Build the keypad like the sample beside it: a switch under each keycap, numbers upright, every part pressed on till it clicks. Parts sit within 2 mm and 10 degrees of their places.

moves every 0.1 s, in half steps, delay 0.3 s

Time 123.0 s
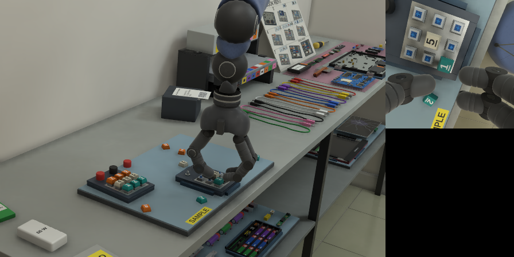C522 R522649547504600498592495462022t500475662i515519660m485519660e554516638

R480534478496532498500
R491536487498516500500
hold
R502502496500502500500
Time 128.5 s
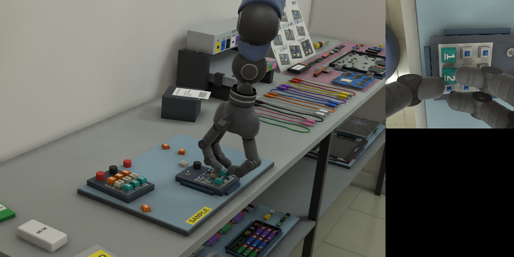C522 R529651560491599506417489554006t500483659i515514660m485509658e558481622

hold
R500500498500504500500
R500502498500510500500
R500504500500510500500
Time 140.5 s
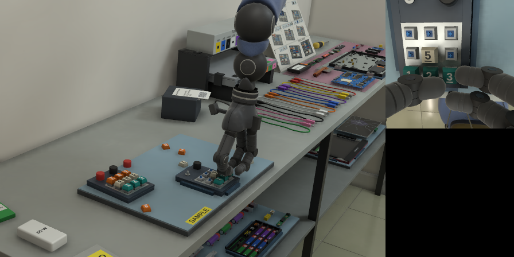C522 R532652563494599490556511582004t500484659i515515661m485506659e569514660

Rt500496500i500504500m500504500
Rt500496500i500503500m500504500
Rt500496500
Rt500499500m500504501
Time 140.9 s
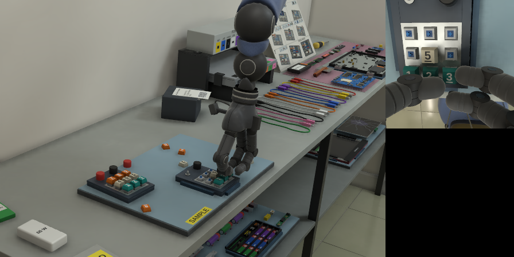C522 R532653563494599490556511582007t500483659i515516661m485508659e569514660

Rt500501500i500499500m500506501
Rt500502500i500499499
hold
hold
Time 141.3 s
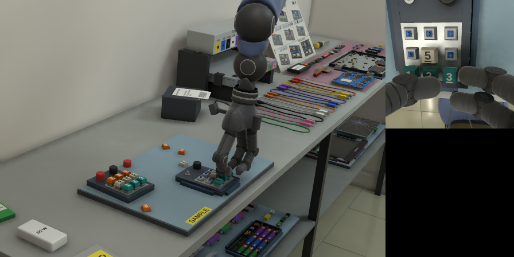C522 R532653563494599490556511582013t500479659i515518661m485512659e569514660

R502496498
R502490498
R502484502502500500500
R504488516511500493500
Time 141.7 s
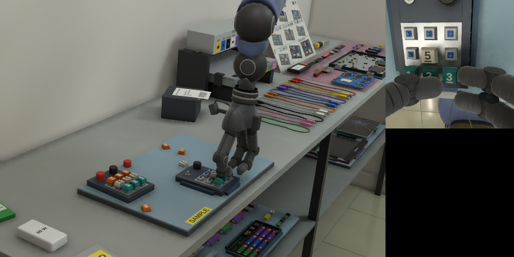C522 R532652563494599490556511582013t500481659i515517660m485516660e569514660

R507496525519500486500
R502508518515500488500
R500516504
R500522496
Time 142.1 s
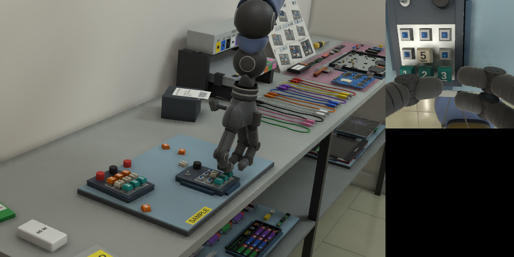C522 R533651566498600497556504582013t500481659i515517660m485516660e567510656

R499524494
R500522496502500500500
Rt500497505
Rt500496507
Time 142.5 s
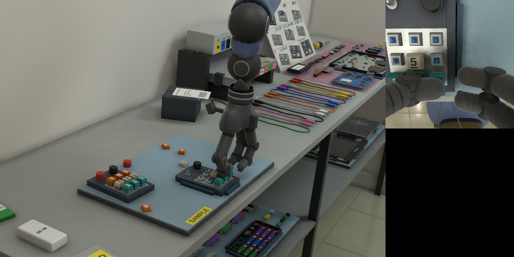C522 R532653566500600499557501582011t500484655i515517660m485516660e565512654

Rt500495508
hold
R504516502t500494509
R502520500t500493510
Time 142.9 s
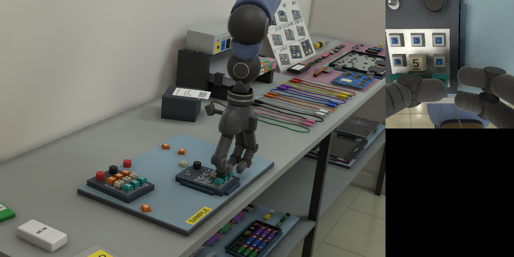C522 R532653566499600499557501582010t500485654i515517660m485516660e565512654

R502524500t500492510
Rt500491511
Rt500489512
Rt500488512
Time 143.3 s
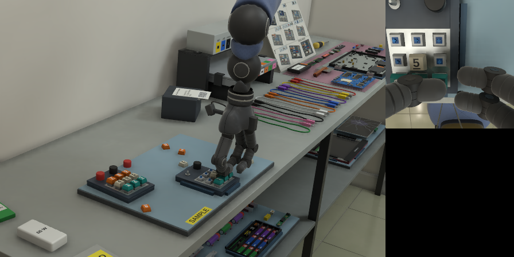C522 R532653566499600499556501583009t500486654i515517660m485516660e565512654

Rt500487513
R504516502t500484513i500502500m500502500e491506489
R505490506t500483513e502486498
R509472513502502500500t500483513e518474514
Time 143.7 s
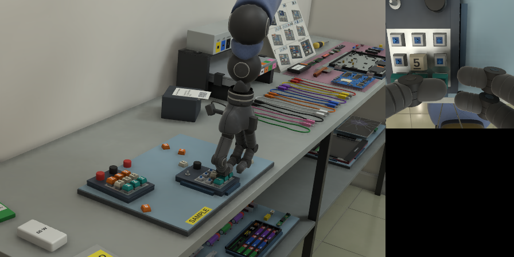C522 R532653566499600499556502583009t500485655i515517660m485516660e565512654

R522472534498508502500t500485509
R537482561496512502500
R551490585492516505500t500507494
R556496593493516507500t500511491e608508609
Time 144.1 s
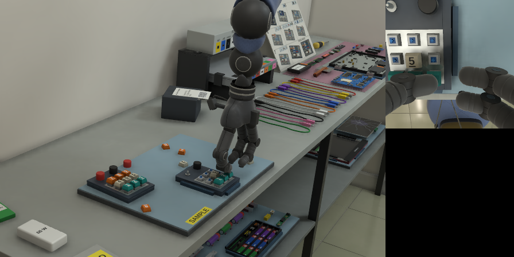C522 R534649570498600499558502581027t500469668i515519660m485518660e570508658

R551504585493514507500t500511491e605512596
R539514566494512505500
R524530540496508502500
R512538519
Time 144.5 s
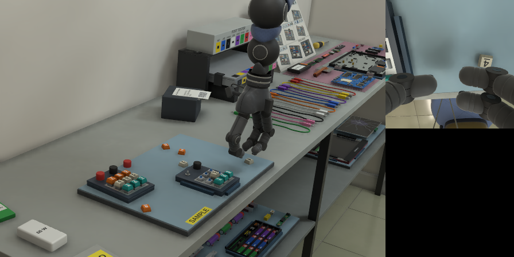C522 R544649588494600493566509574019t500477660i515519660m485518660e590509679

R503526506
hold
hold
hold
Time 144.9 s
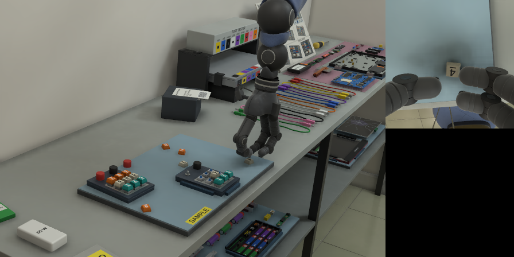C522 R547655594492599492569511572017t500479659i515519660m485518660e596515685

hold
R502508496
R502518496
R500518496
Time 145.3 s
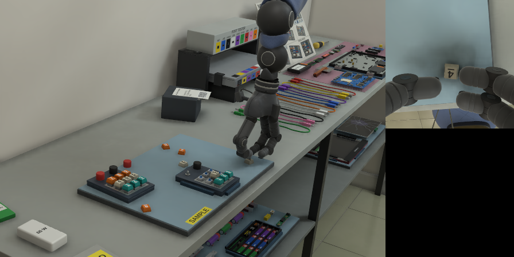C522 R548655594492599492569511572017t500479659i515519660m485518660e597515685

R500510498
hold
hold
hold
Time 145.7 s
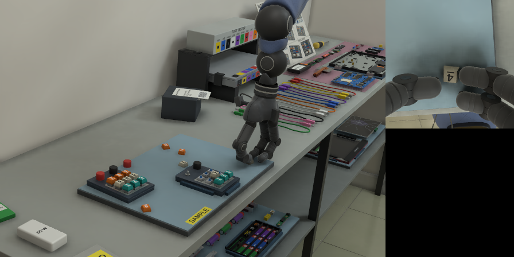C522 R547658594492599492569511572017t500479659i515519660m485518660e595518685

Rt500503500i500495500m500495500
R500498498
Rt500503500i500495500
Rt500504500i500495500m500495500
Rt500504500i500495500m500495500
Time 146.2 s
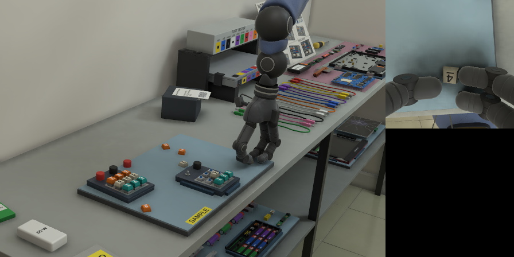C522 R548658594492599492569511572012t500481659i515516660m485515660e595518685

Rt500499500i500499500
Ri500500499m500495500
Rt500502498i500497498m500500499
Rt500505498i500496498m500499499
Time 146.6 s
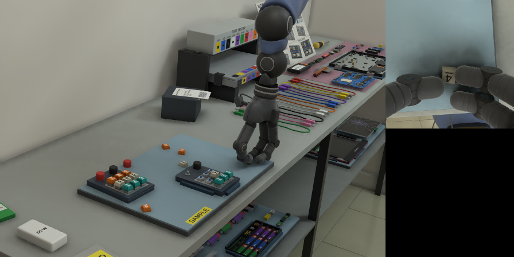C522 R548658594492599492569511572007t500483660i515514661m485510660e596518685

hold
R500478496500504500500
R497444494500508500500i500495498e512458499
R493434487500522500500
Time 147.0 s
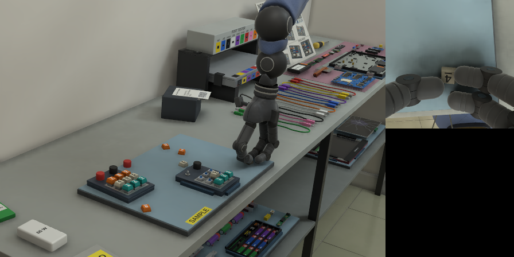C522 R547658594492599492569511572006t500483659i515514661m485509659e595518685

R488456477500540500500
R481484470500558500500
R474494466500572500500e454504465
R470494461500580500500e448498459
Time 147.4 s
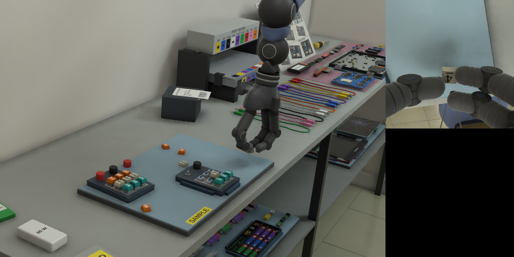C522 R546648592491599493579512560006t500483659i515514661m485508659e595510683

R470492459500582500500e445500453
R472494459500582500500e445506453
R472494461500582500500e447508451
R472496461500584502500e446510449
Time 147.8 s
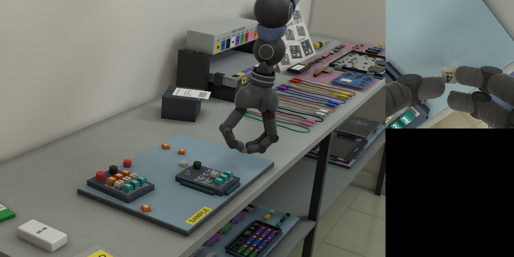C522 R540647585489599499599511510005t500483659i515514661m485508659e584510674

R472498461500584502500e448510449
R470496459500582500500e450512449
R472498461500582500500e455516452
R472500461500584500500e457520452
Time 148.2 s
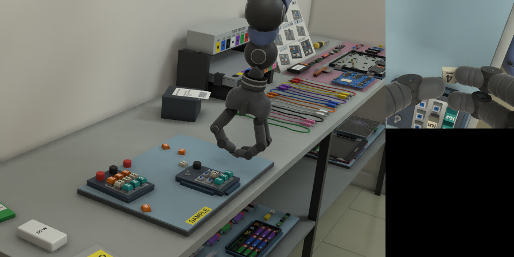C522 R534647578490599505587511452005t500483659i515514661m485508659e573511663

R470500461500584500500e458498444
R470500461500582502500e462480440
R470500461500582502500e467494449
R470502461498582500500e471506457
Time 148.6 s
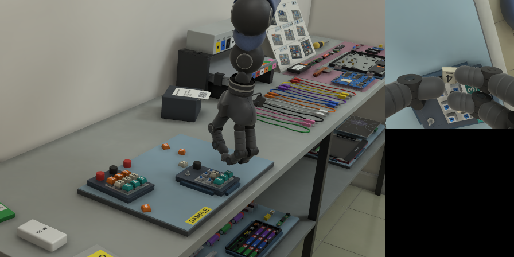C522 R528647570496599510545511411005t500483659i515514661m485508659e563513652

R470504463498584500500e473494453
R472502465500578500500e476498458
R477502468500568500500e481518476
R483508476500552500500e487530489
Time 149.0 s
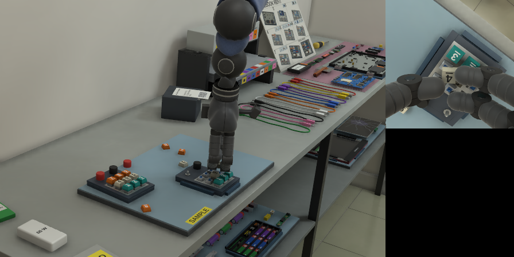C522 R522648562502599511487511401005t500483659i515514661m485508659e557511641

R488512483500538502500
R493512489500522502500
hold
hold
